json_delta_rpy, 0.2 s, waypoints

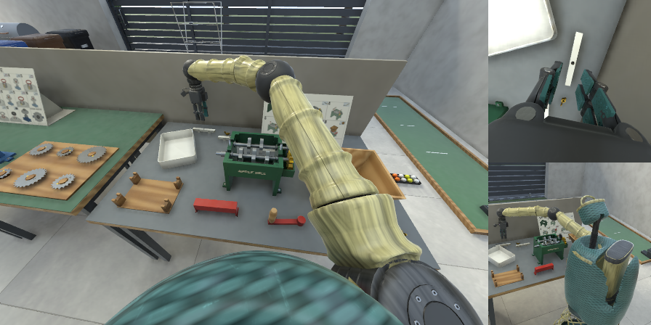R 1000 -71 123, -2 0 -100, 84 -54 -2, 36. Base. Head -19 46. Camera 127 -26 600, 66 -23 -72, -32 -95 0

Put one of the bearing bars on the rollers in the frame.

{"arm": {"position": {"x": 6.8, "y": 1.7, "z": -30.4}, "rotation": {"roll": -0.3, "pitch": -0.7, "yaw": 3.0}}}
